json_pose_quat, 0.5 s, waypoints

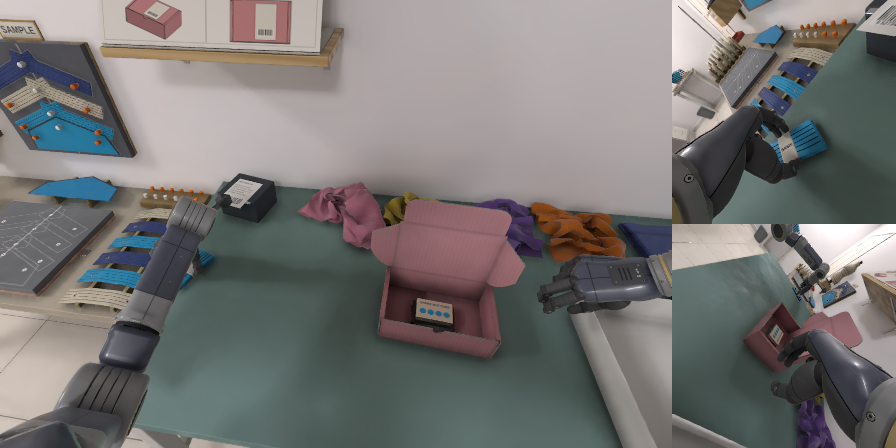R 502 -333 925, 26 17 -95, -4 99 16, 31, tips 15 24 125, 24 70 125, 6 70 125, -10 41 65, -22 40 59. L 582 433 820, 1 0 -100, -35 -94 0, 48, tips 15 -19 124, 23 -82 126, 6 -81 124, -10 -41 64, -21 -39 58. Base. Head 8 42. Camera 117 11 1421, 73 10 -67, 14 -99 0
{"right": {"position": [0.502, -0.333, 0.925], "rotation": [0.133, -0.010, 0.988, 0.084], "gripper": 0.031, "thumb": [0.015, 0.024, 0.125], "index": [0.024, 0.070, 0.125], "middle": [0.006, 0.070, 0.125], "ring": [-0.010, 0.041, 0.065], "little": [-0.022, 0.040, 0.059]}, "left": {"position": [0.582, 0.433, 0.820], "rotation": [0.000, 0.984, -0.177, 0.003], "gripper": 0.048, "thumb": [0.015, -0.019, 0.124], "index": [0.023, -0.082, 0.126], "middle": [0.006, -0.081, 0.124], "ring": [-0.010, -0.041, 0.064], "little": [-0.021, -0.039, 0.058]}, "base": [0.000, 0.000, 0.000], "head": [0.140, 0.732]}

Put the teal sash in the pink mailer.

{"right": {"position": [0.502, -0.334, 0.925], "index": [0.024, 0.071, 0.125], "little": [-0.021, 0.040, 0.059]}, "left": {"position": [0.582, 0.433, 0.816], "rotation": [0.000, 0.984, -0.178, 0.003], "gripper": 0.054, "thumb": [0.015, -0.013, 0.125], "index": [0.024, -0.082, 0.126], "middle": [0.006, -0.081, 0.126], "ring": [-0.011, -0.041, 0.066], "little": [-0.021, -0.039, 0.060]}, "head": [0.139, 0.731]}
